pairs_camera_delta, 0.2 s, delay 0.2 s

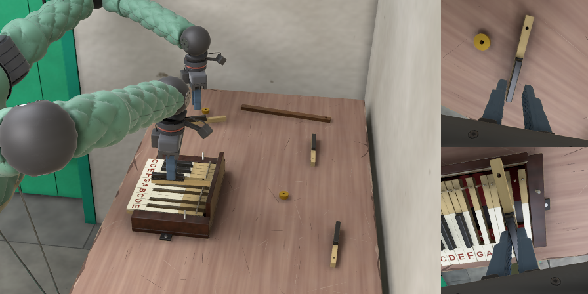R -118 61 1564, -3 85 53, -6 53 -85, 10. L -75 -135 2014, -1 85 53, 22 52 -83, 23. Base. Camera 1024, 1 -85 -53

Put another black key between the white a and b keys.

R: position x=-13 y=+22 z=+4 rotation rx=+0.0 ry=+3.6 rz=+2.8 grip=-9 | L: position x=+0 y=+0 z=+0 | base forward=+0 left=+0 turn_left=+0.0
